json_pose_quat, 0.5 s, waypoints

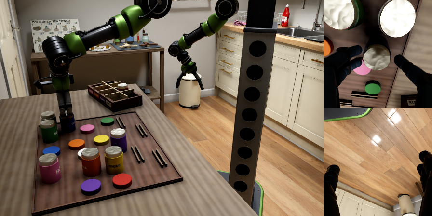R 247 -267 771, -2 -16 -99, 100 -1 -2, 126, tips 0 -75 146, 12 74 147, -12 74 147. L 490 526 899, -2 1 -100, 68 -73 -2, 53, tips 0 36 146, 12 -34 146, -12 -34 146. Base. Camera -155 1281 1308, 32 -86 -39, -94 -35 0
{"right": {"position": [0.247, -0.267, 0.771], "rotation": [0.049, 0.709, 0.701, -0.063], "gripper": 0.126, "thumb": [0.000, -0.075, 0.146], "index": [0.012, 0.074, 0.147], "middle": [-0.012, 0.074, 0.147]}, "left": {"position": [0.490, 0.526, 0.899], "rotation": [0.010, -0.931, -0.364, 0.006], "gripper": 0.053, "thumb": [0.000, 0.036, 0.146], "index": [0.012, -0.034, 0.146], "middle": [-0.012, -0.034, 0.146]}, "base": [0.000, 0.000, 0.000]}

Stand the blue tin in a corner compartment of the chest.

{"right": {"position": [0.246, -0.268, 0.771]}, "left": {"position": [0.491, 0.526, 0.896], "rotation": [0.010, -0.931, -0.364, 0.005], "gripper": 0.050, "thumb": [0.000, 0.031, 0.146], "index": [0.012, -0.030, 0.146], "middle": [-0.012, -0.030, 0.146]}}
